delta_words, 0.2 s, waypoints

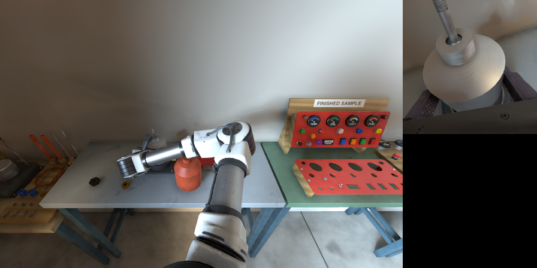R -208 528 540, 15 50 85, 99 -1 -17, 89. Base. Camera 1471, 0 63 78, 100 0 0

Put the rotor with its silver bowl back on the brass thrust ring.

R down 17 near 1 tipaway 0 close 11 B500501500
